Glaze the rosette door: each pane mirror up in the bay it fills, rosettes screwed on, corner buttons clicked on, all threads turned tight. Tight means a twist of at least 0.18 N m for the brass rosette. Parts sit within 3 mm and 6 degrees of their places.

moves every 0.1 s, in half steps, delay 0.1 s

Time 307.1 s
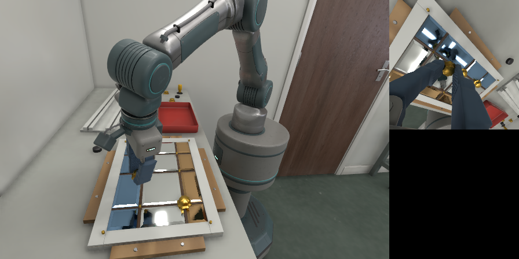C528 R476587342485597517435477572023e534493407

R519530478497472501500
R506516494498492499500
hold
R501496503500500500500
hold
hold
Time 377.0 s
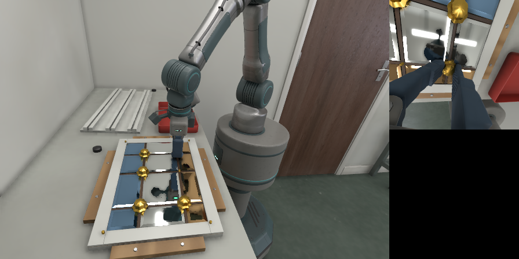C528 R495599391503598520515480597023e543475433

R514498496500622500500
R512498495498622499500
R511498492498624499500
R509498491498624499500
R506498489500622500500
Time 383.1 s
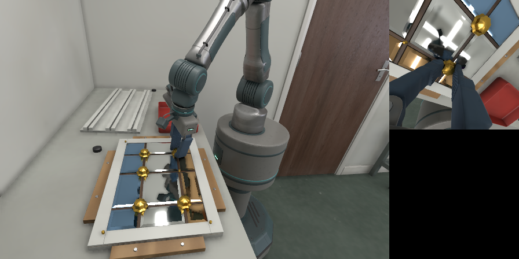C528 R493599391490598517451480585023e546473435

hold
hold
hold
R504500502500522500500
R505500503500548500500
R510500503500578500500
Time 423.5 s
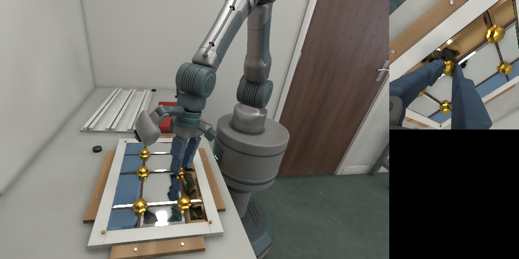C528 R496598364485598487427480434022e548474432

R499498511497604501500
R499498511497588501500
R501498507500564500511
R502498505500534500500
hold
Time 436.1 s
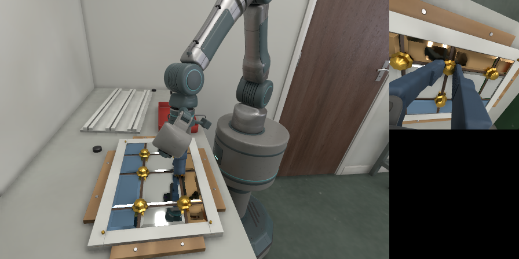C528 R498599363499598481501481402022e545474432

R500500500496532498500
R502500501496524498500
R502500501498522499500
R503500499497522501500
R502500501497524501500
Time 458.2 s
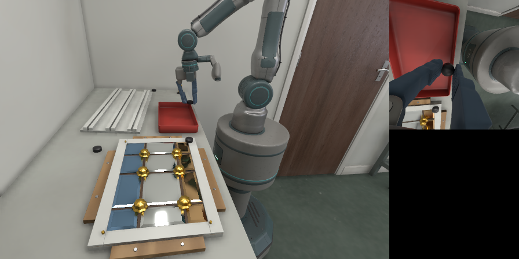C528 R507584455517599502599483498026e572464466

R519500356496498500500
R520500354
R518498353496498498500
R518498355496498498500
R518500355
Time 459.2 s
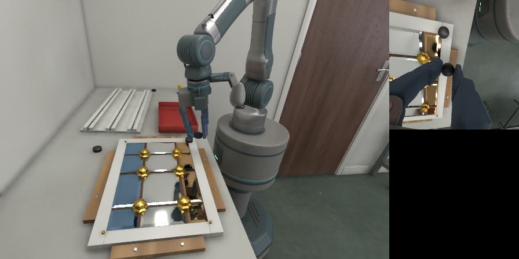C528 R515584384517599502599483502026e555468444

R517500356496498498500
R517500356
R517498356497498501500
R519498356497498501500
R518500357
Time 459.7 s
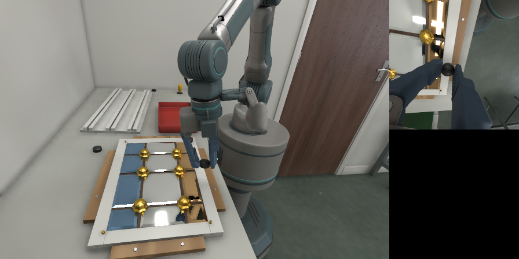C528 R518584351517599502598483504026e549475426

R516500361
R515502372
R511518404
R506536442
R502544476
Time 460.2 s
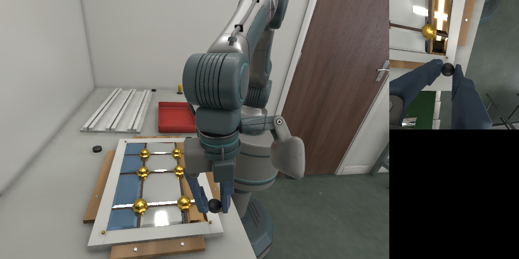C528 R522587321517599502598483504026e546491403

R501538494498498499500
R500522500
hold
hold
hold
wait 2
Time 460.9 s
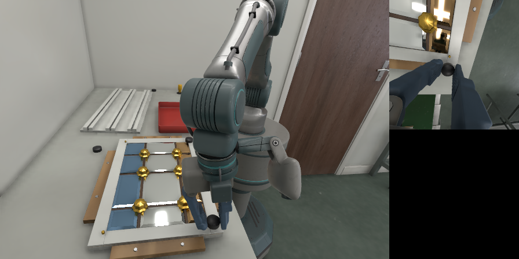C528 R522593319518598501598482505026e545494401

R502498505
hold
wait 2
R502496501499500502490
hold
hold
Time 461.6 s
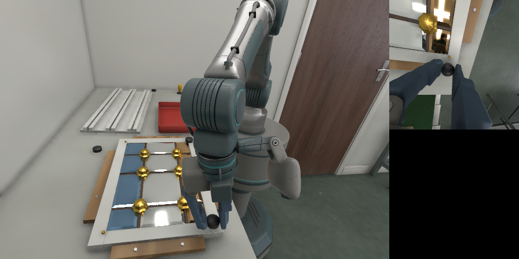C528 R522593320517599501598483505026e545493401

hold
hold
hold
hold
hold
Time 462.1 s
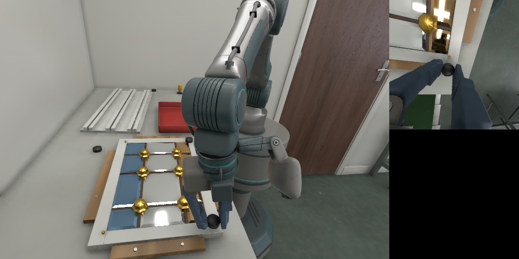C528 R522593320517599501598483505025e545493401

R500502509
R500506516
R501512523
R501516528
R500516521
R500512513
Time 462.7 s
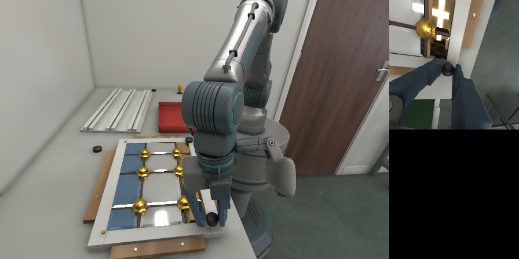C528 R521596324517599501598483505025e545491403

R502510505
R503508504
R502504501
R502502501
hold
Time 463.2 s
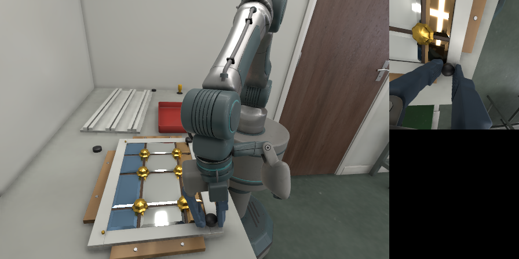C528 R521599325517599501598483505025e545492402

hold
hold
R501504503
R503510504
R503514504
R504518502501500498500
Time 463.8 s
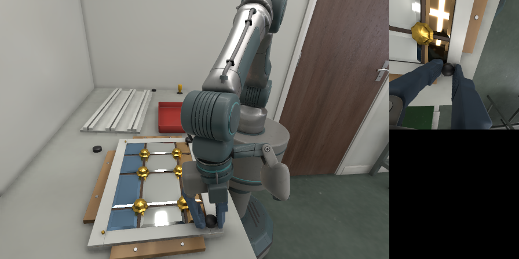C528 R521599325517599501598483505025e545492402

R504522502
R504524502
hold
hold
R503514504
R503506504
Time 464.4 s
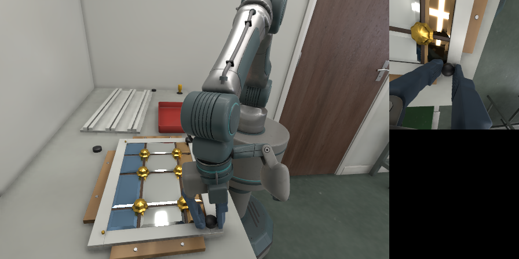C528 R521600325517599501598483505025e544493402

R501498503
R501492503
hold
hold
R503496504
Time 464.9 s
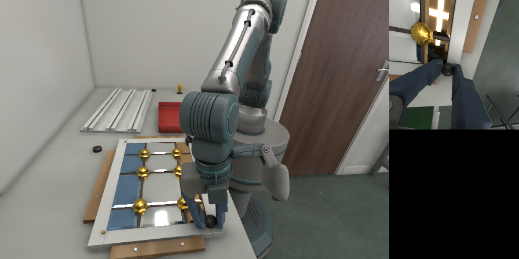C528 R522600325518598501598482505025e544492402

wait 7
R501496503500500500510
R501494503500500500508
R501492503
R499494502
R501496503500502500500
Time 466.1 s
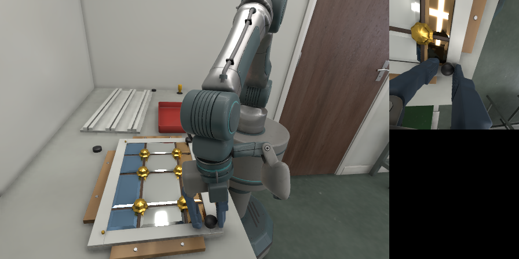C528 R522599325517598501598482505034e544492402

hold
R501496503
R502488501
R504474502500500500503
R500460521504498500500
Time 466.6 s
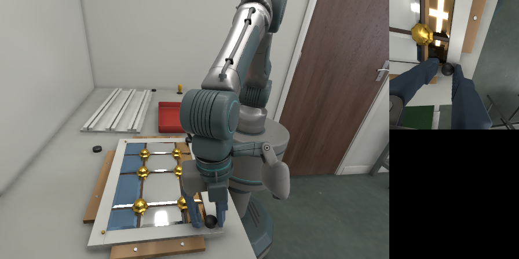C528 R521598325518598501598482504034e545491403

R493450551512496502508
R479448584520494502500
R470450609524492502500
R462462628524492502500
R460478636520494502500
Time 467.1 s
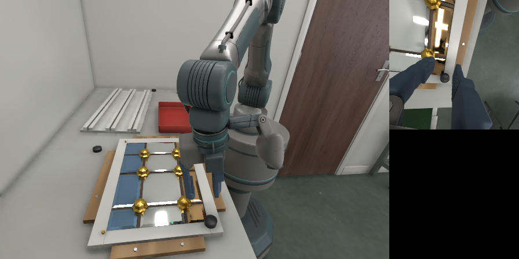C528 R517586342516598514598483507042e545484413

R459490637513496500500
R459496639511498501500
R459496637511498501500
R459498637511498501500
R459498637511496501500
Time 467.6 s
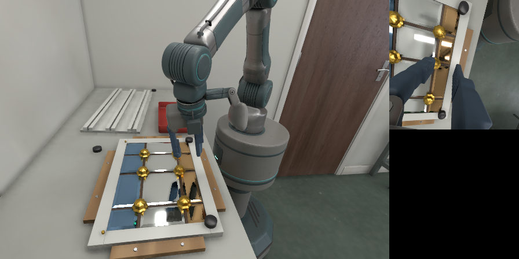C528 R507584375515596524598483507042e545475429

R459498639511496501500
R458498636510498503500
R458498636511498501500
R459498637511498501500
R459498637511496501500
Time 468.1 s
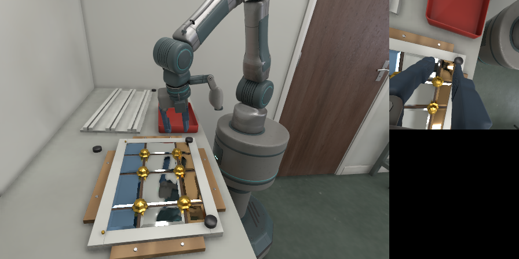C528 R497584409514594532598482508042e546470443

R459498637510496503500
R459498637510496503500
R459498639511498501500
R458498636511498501500
R458498636511498501500
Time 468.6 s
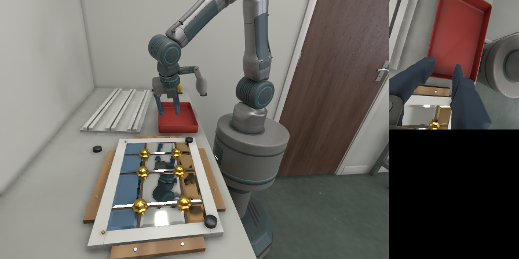C528 R487584442513592538598482509042e546468454

R459498637510496503500
R459496637510496503500
R459496637512496502500
R458498636512496502500
R458498636511496501500
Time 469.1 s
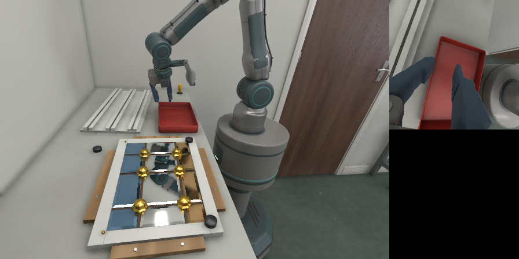C528 R477584476511589545598482510042e543469462

R458498636510498503500
R460496636511498501500
R459496635512496502500
R459496635512496502500
R458498636510496503500
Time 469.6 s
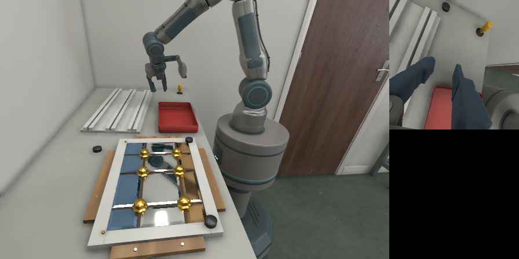C528 R466584509510585552598482511042e535471471

R458498636510496503500
R459506635514496503500
R460516633520494504500
R463530623525492504500
R466538609528492504500
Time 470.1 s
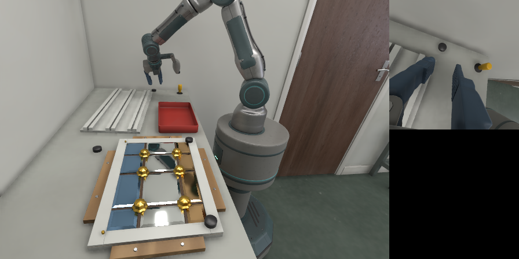C528 R457585539507580559598483512042e526476480

R476540578523494503500
R486538542514496503500
R496524516
hold
hold
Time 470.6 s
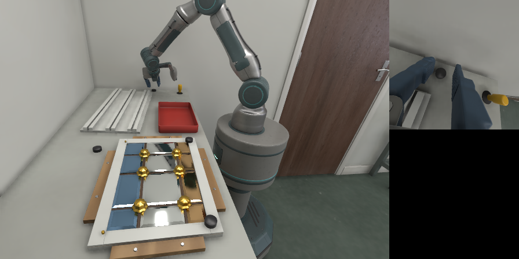C528 R452595557503571570598483513042e516484487

hold
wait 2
R502498496
R503498495
hold
hold
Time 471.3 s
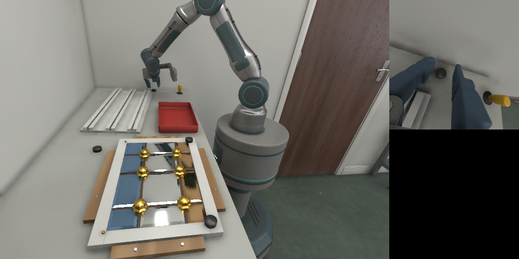C528 R452595556503571570598483514042e516484487

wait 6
R496510498500500500491
R490522497
R490530497
R495528497
R499520497
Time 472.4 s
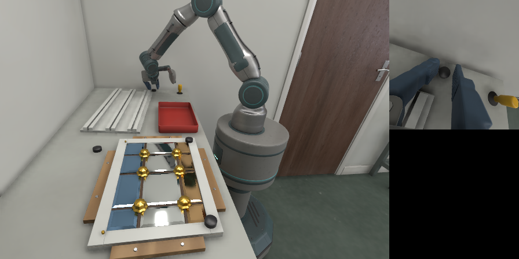C528 R450600556503571570598483514033e512487488

R501510498
R504508497501498498492
hold
hold
R505504498499500497497
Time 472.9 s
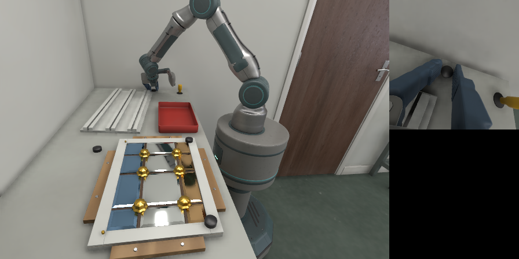C528 R449601556502571571598484514025e512487488

hold
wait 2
R508496498
R513484493
R526468478
R536458458
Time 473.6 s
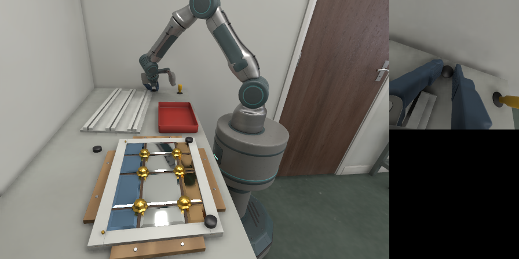C528 R451600555502571571597483514025e514485487

R555468437
R565488426
R562510431
R550526445
R531532464
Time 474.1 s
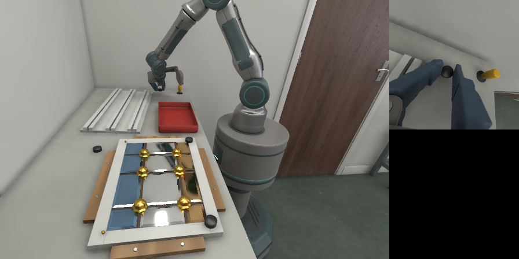C528 R464597540502571571597483515025e522478479

R518524480
R507512492
hold
R503498499
hold
hold
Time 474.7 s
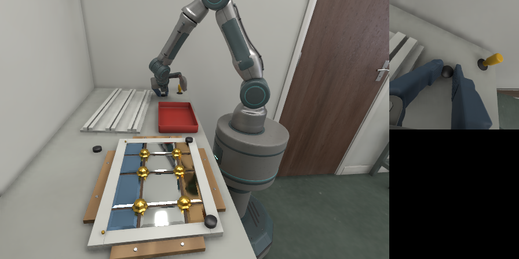C528 R467601537502571571597483514025e521479478

R503502499
R503504499500500500507
hold
hold
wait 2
R498504499
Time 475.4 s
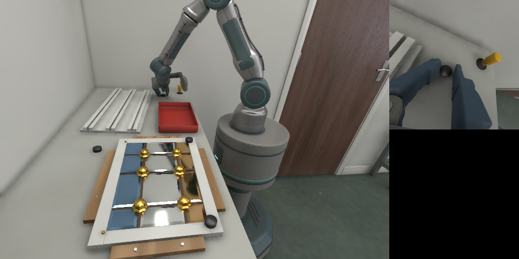C528 R467601537502571571598483514029e521479478

R500502500
hold
hold
R498488499
R498470499500500500510
R500444500496502500500
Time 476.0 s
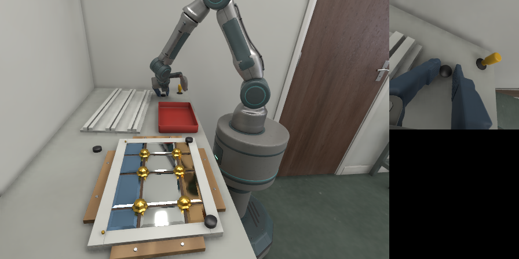C528 R467600537502571570597483514032e523478478

R504432500488502498507
R508448498463506493500
R508476493436508488500
R506502489419510486500
R505522487415510485500
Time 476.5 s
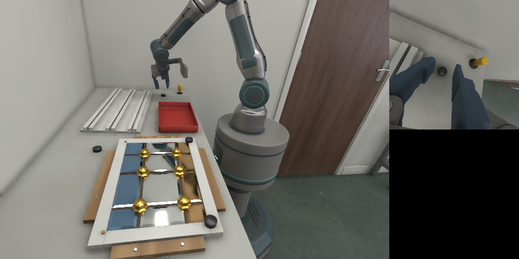C528 R468589536509588546597482515041e532474483

R500536487426510489500
R500538491453506495500
R501528494479502497500
R505512496
R504502497498502499500
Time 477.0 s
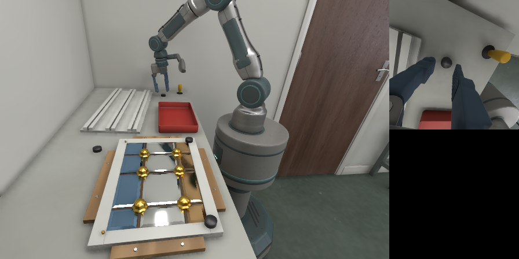C528 R468597534517598504597483518041e526479493

hold
hold
hold
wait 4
R501510503500500500490
R499520506
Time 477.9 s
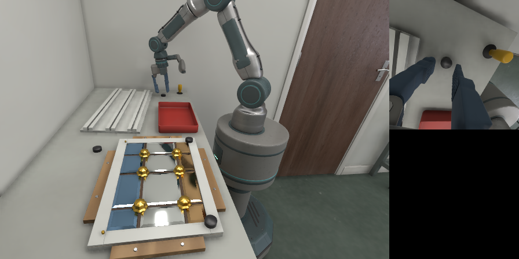C528 R468598534517598503597482517041e525480494

R497528505
R499526502
R501522498
R501512498502498501493
R503506499
